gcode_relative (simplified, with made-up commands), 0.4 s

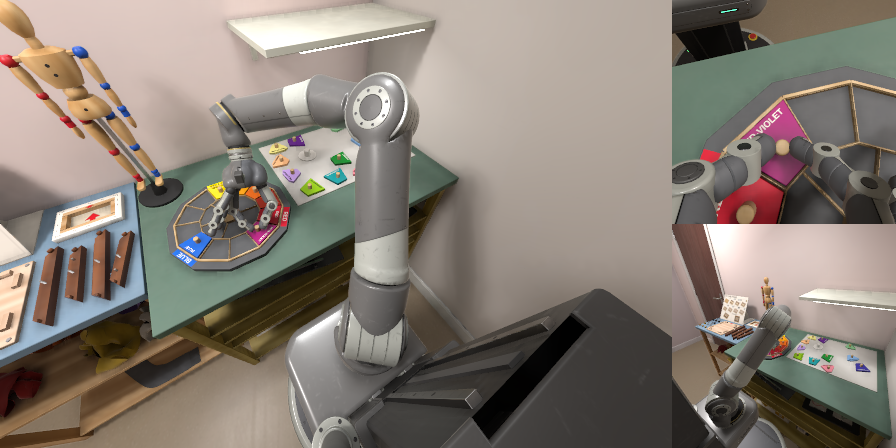R 460 108 49, -54 21 -81, 33 94 2, 11, tips 0 -20 176, 30 109 169, 0 14 179, -30 110 168. Base. Camera 4 118 556, 52 -32 -79, -52 -85 0

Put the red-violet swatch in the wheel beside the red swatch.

G91 G1 X0.0 Y0.3 Z3.7 A0.0 B0.0 C0.0 S26.6
M100 (thumb) 0.0 -13.3 0.8
M100 (index) 0.0 4.1 -3.0
M100 (middle) 0.0 16.0 0.8
M100 (ring) 0.0 4.1 -3.0
